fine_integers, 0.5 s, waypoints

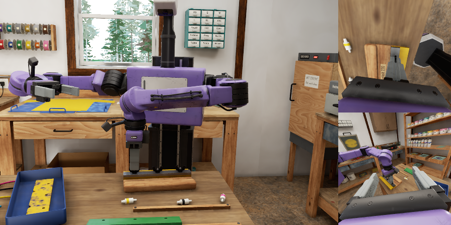R 479 -266 275, 32 95 -7, 95 -31 5, 94. L 503 -21 52, 1 0 -100, -97 -23 -1, 3. Camera 1385 232 413, -97 -16 -20, -17 99 2
47925,-26597,27472,-14836,-11270,-14357,9400,50327,-2117,5227,-24592,19481,-174,333

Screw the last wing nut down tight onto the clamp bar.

48152,-26658,27354,-14846,-11254,-14335,9400,50476,-2107,5115,-24180,19985,-167,18
